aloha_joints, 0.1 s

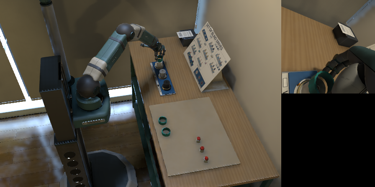R joints -44 61 75 7 0, 550 502 95, 0 0 -100, 71 70 0, 44, tips 15 16 124, 24 75 125, 6 75 125. Torso joints 677. Base. Camera 120 -1072 1434, 13 68 -72, 98 -20 -1
[-0.776, 1.063, 1.313, 0.120, 0.000, 0.46, 0.015, 0.016, 0.124, 0.024, 0.075, 0.125, 0.006, 0.075, 0.125, 0.677, 0.000, 0.000, 0.000]

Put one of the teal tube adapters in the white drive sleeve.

[-0.775, 1.077, 1.311, 0.107, -0.001, 0.30, 0.016, 0.030, 0.122, 0.023, 0.067, 0.124, 0.007, 0.069, 0.124, 0.677, 0.000, 0.000, 0.000]
